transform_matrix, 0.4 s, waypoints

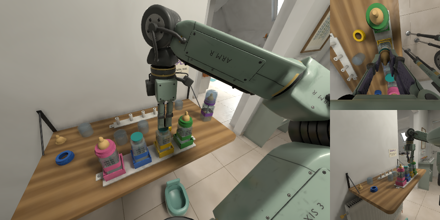R 514 114 170, 0 0 -100, -86 -51 0, 23. Base. Camera 240 25 407, 79 24 -57, 29 -96 0
matrix: 0.510 -0.860 0.000 0.514 -0.860 -0.510 0.003 0.114 -0.003 -0.002 -1.000 0.170; gripper: 0.023
base: 0.000 0.000 0.000

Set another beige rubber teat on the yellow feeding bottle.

matrix: 0.511 -0.860 0.003 0.514 -0.860 -0.511 -0.002 0.114 0.003 -0.001 -1.000 0.166; gripper: 0.021
